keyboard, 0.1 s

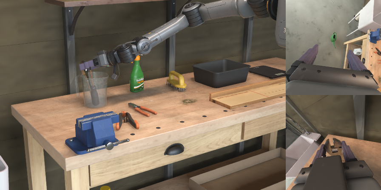R -264 475 1868, -92 34 21, 31 26 92, 53. L 488 290 1031, -56 81 -18, -55 -20 81, 94. Base. Camera 653, 0 31 95, 100 0 0

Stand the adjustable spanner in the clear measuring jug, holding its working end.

R> f1 z21
